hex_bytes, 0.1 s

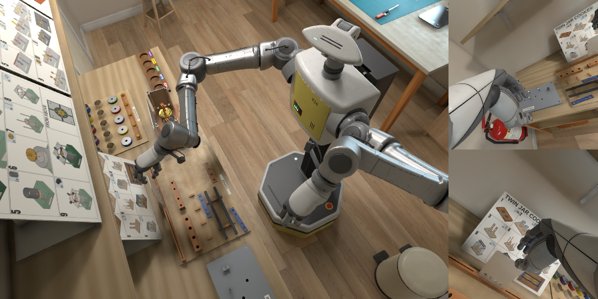R -376 985 483, -22 97 -11, -87 -24 -43, 20, tips 16 33 135, 26 69 136, 7 69 135, -11 43 71. L 131 807 271, 0 100 0, 76 0 65, 35, tips 14 -25 134, 26 -77 136, 7 -77 135, -11 -43 71. Base. Camera 2061, -7 85 52, 100 8 0

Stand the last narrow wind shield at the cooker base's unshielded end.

7FD7EC8428067F5801CF78008008008008008008008008008008008008048047FE800800800A95800800800800800800800800800800800800800800800
